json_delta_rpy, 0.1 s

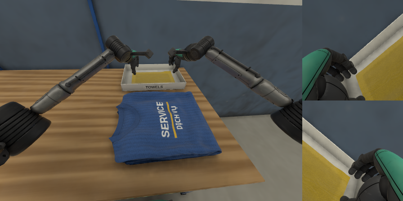R 740 -194 122, 34 5 -94, 93 13 34, 42, tips 15 18 124, 21 76 125, 4 76 125, -13 76 121, -28 78 109. L 739 17 118, 34 -6 -94, -93 17 -34, 43, tips 15 -18 124, 21 -76 125, 4 -75 125, -12 -76 122, -28 -78 109. Base. Head -6 28. Camera 209 -10 376, 72 -9 -69, -10 -99 3

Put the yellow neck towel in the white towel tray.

{"right": {"position": {"x": -0.7, "y": -0.4, "z": 6.1}, "rotation": {"roll": 0.0, "pitch": -0.2, "yaw": 0.0}, "grip": 0.52, "thumb": {"thumb_x": 0.0, "thumb_y": -4.5, "thumb_z": 0.0}, "index": {"index_x": 0.0, "index_y": 4.5, "index_z": 0.0}, "middle": {"middle_x": 0.0, "middle_y": 4.5, "middle_z": 0.0}, "ring": {"ring_x": 0.0, "ring_y": 4.4, "ring_z": 0.0}, "little": {"little_x": 0.5, "little_y": 3.5, "little_z": 0.0}}, "left": {"position": {"x": -0.9, "y": 1.1, "z": 6.1}, "rotation": {"roll": 0.0, "pitch": -0.5, "yaw": 0.0}, "grip": 0.52, "thumb": {"thumb_x": 0.0, "thumb_y": 4.1, "thumb_z": 0.0}, "index": {"index_x": 0.0, "index_y": -4.0, "index_z": 0.0}, "middle": {"middle_x": 0.0, "middle_y": -4.6, "middle_z": 0.0}, "ring": {"ring_x": 0.0, "ring_y": -4.5, "ring_z": 0.0}, "little": {"little_x": 0.0, "little_y": -3.9, "little_z": 0.0}}}
